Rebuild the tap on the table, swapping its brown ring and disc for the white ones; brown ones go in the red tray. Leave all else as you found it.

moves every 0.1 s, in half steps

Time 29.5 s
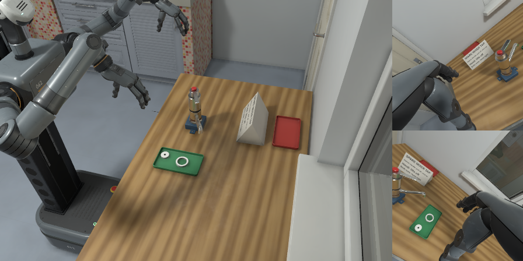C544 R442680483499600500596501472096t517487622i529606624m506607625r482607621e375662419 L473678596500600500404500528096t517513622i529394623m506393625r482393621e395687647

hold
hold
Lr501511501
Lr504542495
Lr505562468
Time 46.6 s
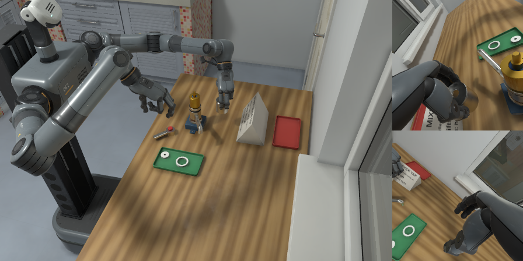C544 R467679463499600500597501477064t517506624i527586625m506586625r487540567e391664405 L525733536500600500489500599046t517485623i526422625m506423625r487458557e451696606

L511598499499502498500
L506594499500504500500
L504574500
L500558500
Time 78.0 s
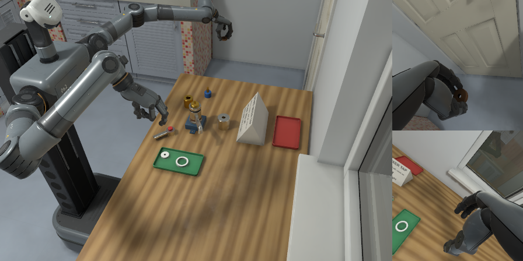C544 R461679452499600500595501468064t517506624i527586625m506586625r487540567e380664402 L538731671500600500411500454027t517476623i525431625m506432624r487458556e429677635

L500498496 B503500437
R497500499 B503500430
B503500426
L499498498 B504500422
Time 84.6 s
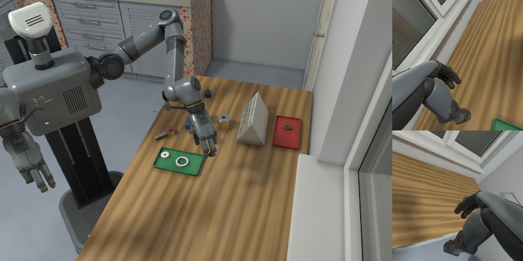C544 R394679399499600501554501416064t517506624i527586625m506586625r487540567e299664409 L501721459502600497453503588058t516491624i527416625m506416625r487460566e474657571

L412500435503530501500
L412500435503530501500e542582454
L413500437501530502500
L414498438501528502500
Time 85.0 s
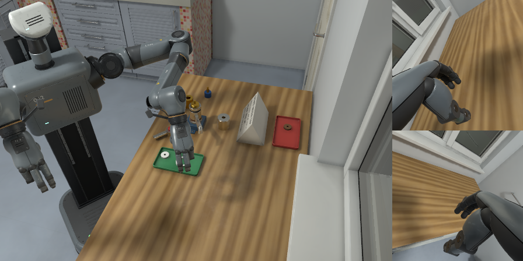C544 R395679399499600500554501416064t517506624i527586625m506586625r487540567e299664409 L484721446501600498471502596058t516491624i527416625m506416625r487460566e483674561

L425500447503528501500
L440500457502528499500
L457500469500526500500
L470500479501524502500
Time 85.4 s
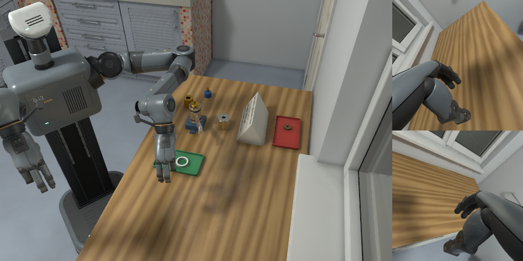C544 R394679398499600501554501416064t517506624i527586625m506586625r487540567e299664409 L470721436501600500494500600058t516491624i527416625m506416625r487460566e486684549

L484498490501516502500
hold
hold
L500500500
B500500501
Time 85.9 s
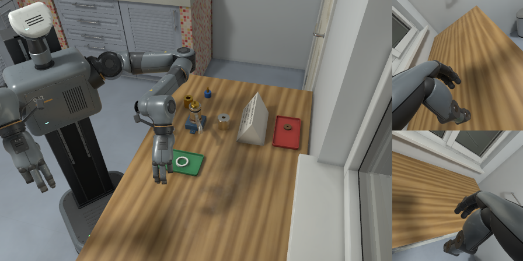C544 R394679399499600501554501416064t517506624i527586625m506586625r487540567e299664409 L469721435500600500499500600058t516491624i527416625m506416625r487460566e487685547

B500500506
B499500516
B498500530
R503498503 L502500504 B498500542
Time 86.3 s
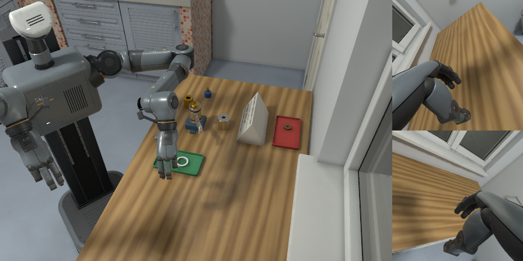C544 R401679401499600501559501419064t517506624i527586625m506586625r487540567e304664408 L473721442500600500493500600058t516491624i527416625m506416625r487460566e485685553

R504498505 L503500505 B498500551
R503500503 L503500503 B497500559
B497500566
L499498503 B497500572
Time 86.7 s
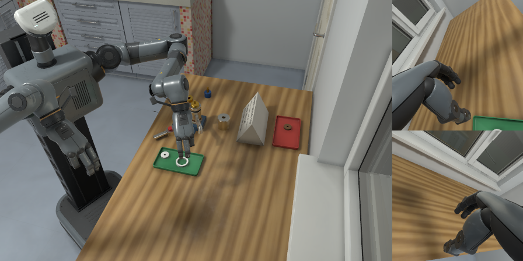C544 R423679413499600500573501431064t517506624i527586625m506586625r487540567e325664401 L486721466500600500475500597058t516491624i527416625m506416625r487460566e478685576

B496500576
L501500502 B496500579
R501498502 B496500580
B496500578
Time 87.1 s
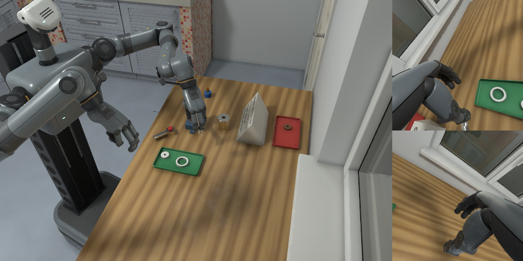C544 R446678433499600500587501450064t517506624i527586625m506586625r487540567e353664398 L495721499500600500453500588058t516491624i527416625m506416625r487460566e462685604

B496500575
B496500570
B497500563
R497500499 B497500554
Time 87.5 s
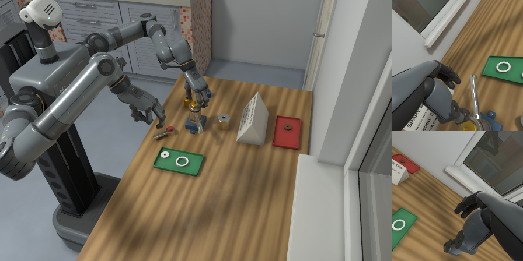C544 R462678454499600500595501469064t517506624i527586625m506586625r487540567e379664402 L497721529500600500436500577058t516491624i527416625m506416625r487460566e442685625

B498500544
B498500534
L498500496 B499500522
R498500496 L500500496 B499500511
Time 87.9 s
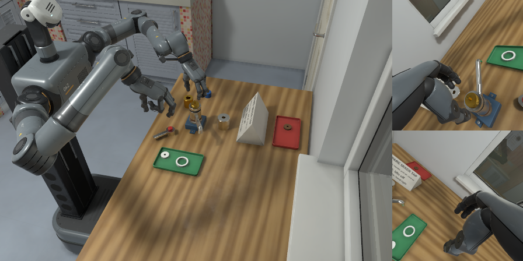C544 R468678464499600500597501477064t517506624i527586625m506586625r487540567e392664405 L495721542500600500429500571058t516491624i527416625m506416625r487460566e430685634

hold
hold
R499500498
hold
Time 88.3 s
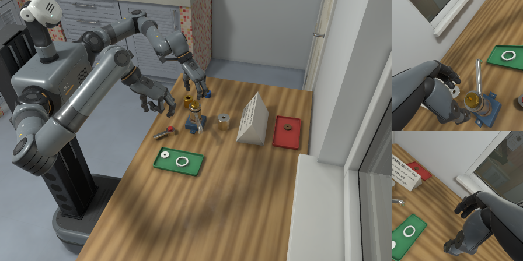C544 R467679464499600500597501478064t517506624i527586625m506586625r487540567e392664405 L495721542500600500429500570058t516491624i527416625m506416625r487460566e430685635

hold
L500500500500526500500
L499502498500554500500
L501502497500564500500
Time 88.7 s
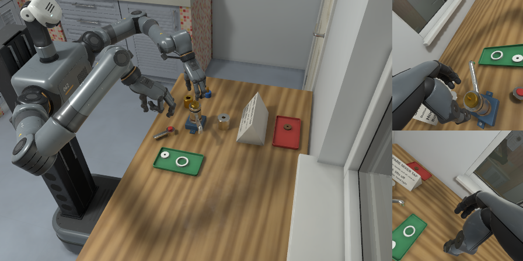C544 R467679464499600500597501477064t517506624i527586625m506586625r487540567e392664405 L495721542500600500449500586058t516491624i527416625m506416625r487460566e430685634

L502502499500566500500
L500500500500566500500
L500502500500566500500
L499502498500568500500
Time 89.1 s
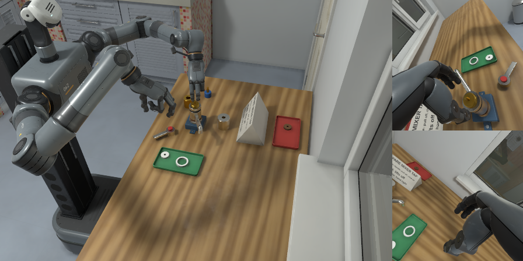C544 R467679464499600500597501477064t517506624i527586625m506586625r487540567e392664405 L495722542500600500496500600058t516491624i527416625m506416625r487460566e436689629

L499502498500572500500
L502502499499574498500
L502504499499576498500
L501504497502578499500
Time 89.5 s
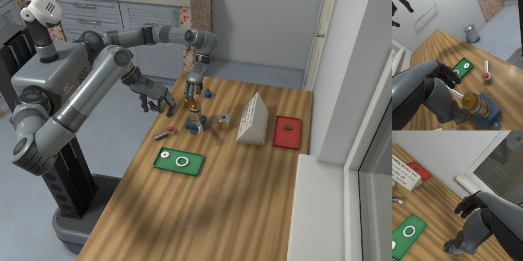C544 R467679464499600500597501477064t517506624i527586625m506586625r487540567e392664405 L495722541500600499543501590058t516491624i527416625m506416625r487460566e444693618

L501504497502578499500
L501506497502576499500e536482439
L501506497502574499500e531456448
L499504498502570499500e526450452
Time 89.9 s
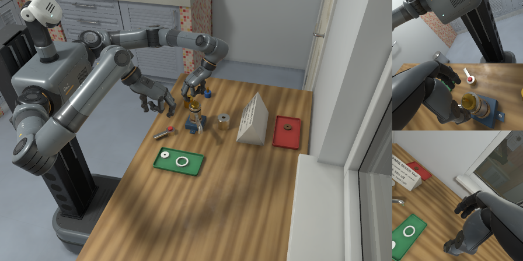C544 R467679464499600500597501477064t517506624i527586625m506586625r487540567e392664405 L496723541500600500589500546058t516491624i527416625m506416625r487460566e452689605

L499504498500568500500e520448458
L499506498500566500500e518450458
Re500502500 L501506497500562500500e513452461
L502510499500556500500e506452466
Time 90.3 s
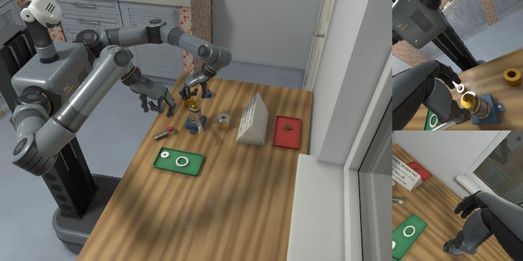C544 R467679464499600500597501477064t517506624i527586625m506586625r487540567e392664405 L496725540499600500600501500058t516491624i527416625m506416625r487460566e456678596

L500516500500548500500e504458471
L500538500499528498500e504474480
L499556498499510498500e501488488
L500550500e501498493
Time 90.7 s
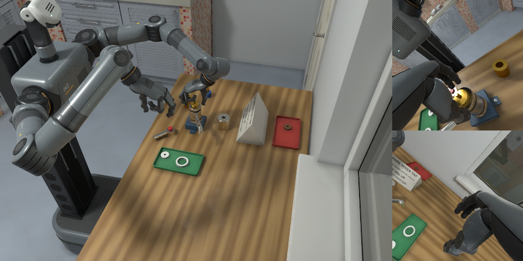C544 R467679464499600500597501477064t517506624i527586625m506586625r487540567e392664405 L496732540500600500598500482058t516491624i527416625m506416625r487460566e457672591

L500532500e501504497
L500516500e502508499
L498504501
hold
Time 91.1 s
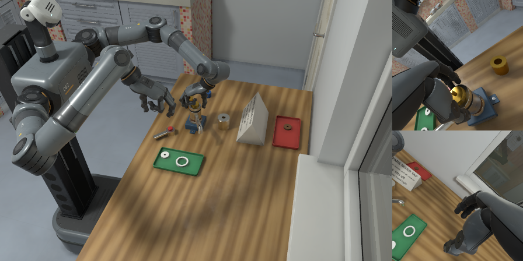C544 R467679464499600500597501477064t517506624i527586625m506586625r487540567e392663405 L496737540500600500598500482058t516491624i527416625m506416625r487460566e457673591

hold
L499500498500494500500t500498500i500503500m500503500
L499500498500488500500t500492500i499509500m500509500
L499500498500486500500t500489500i499512500m500512500
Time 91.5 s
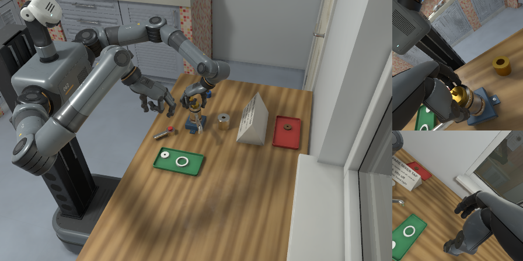C544 R467679464499600500597501477064t517506624i527586625m506586625r487540567e392663405 L495737540500600500599500488048t516486624i526422625m506422625r487460566e457673592

L499500498500484500500t500489500i499512500m500512500
L499500498500470500500t501492499i500504500m500504499
L499500498500452500500t504471493i499513497m500513495r500500498
L501500497500428500500t507452483i498522494m500521491r500500497e484492547
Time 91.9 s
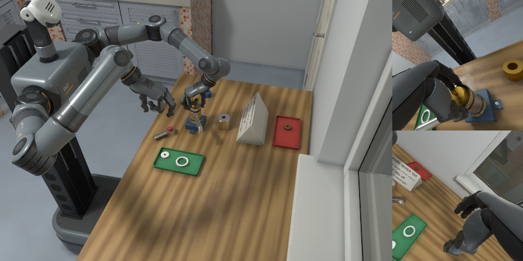C544 R467679464499600500597501477064t517506624i527586625m506586625r487540567e392663405 L495737539500600500599500515043t513485623i526424625m506426624r487460565e456673595

L500498500500406500500t509448479i498525493m500523490r500500497
L499498503498394501500t512447477i497530491m500526490r500500497e465482582
L496498502498392501500t514448477r500500497
L496498502500392500500t515448477r500500497
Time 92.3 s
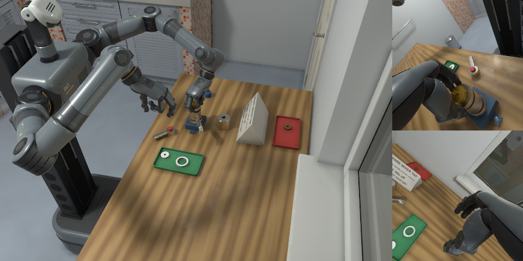C544 R468679464499600500597501477064t517506624i527586625m506586625r487540567e392664405 L496737539501600501560499580041t511483623i526424625m506427624r487460561e450670610

L494498501498400501500t514448477m500525490r500500497e450468572
L492498502498438501500t513450479i498529492m500523491
L491498500498478501500t512453481i498527492m500521492r500499498
Lt512455483i498526493m500520492r500499498
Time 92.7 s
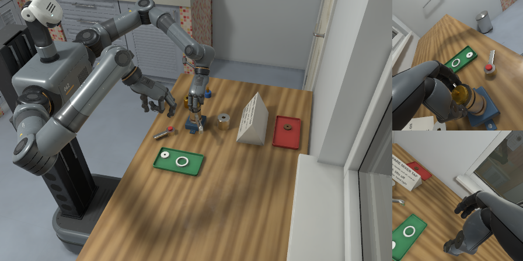C544 R468679464499600500597501477064t517506624i527586625m506586625r487540567e392664405 L497737540501600500526500597042t514484624i526423625m506427624r487459558e443666620

Lt511456484i498525493m500519493
L483498497t508466491i498519496m500514496r500499499
L457500483501508502500t502488499i499507499m500505499r500500501
L430502462499516503500t499500500i500499500m500499500
